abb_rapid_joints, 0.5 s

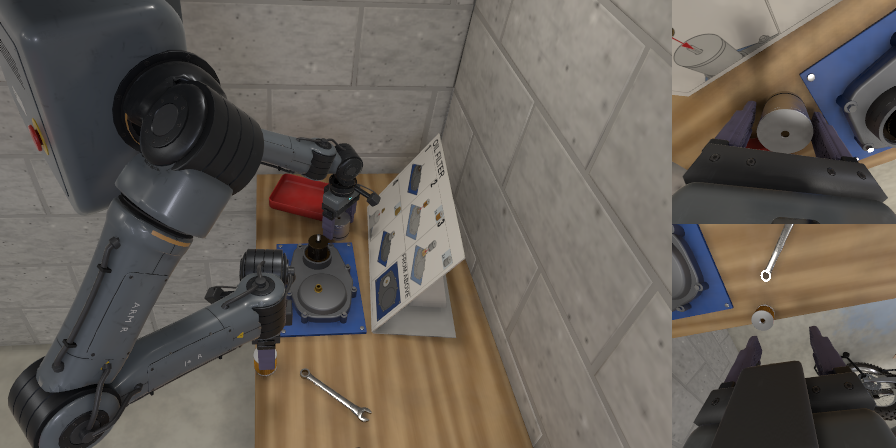R joints -48 9 -2 133 -48 -83 86, 136 -203 1001, 0 0 -100, -51 -86 0, 70. L joints 25 -10 -15 44 6 -71 117, 525 80 878, 0 0 -100, -97 -25 0, 76. Torso joints 760. Base. Camera -156 -711 1879, 47 55 -69, 80 -59 7
T_ROB_R: MoveAbsJ [-47.5,9.4,-1.5,133.2,-47.6,-83.0,86.2], vmax, fine, tool0;
T_ROB_R: g_MoveTo 70.0;
T_ROB_L: MoveAbsJ [25.5,-9.8,-15.4,43.7,5.8,-70.6,117.0], vmax, fine, tool0;
T_ROB_L: g_MoveTo 75.6;
Set_torso [759.9];
Set_base [0.0,0.0,0.0];

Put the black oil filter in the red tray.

T_ROB_L: MoveAbsJ [22.9,-9.1,-16.5,51.7,6.9,-76.1,116.3], vmax, fine, tool0;
T_ROB_L: g_MoveTo 67.6;
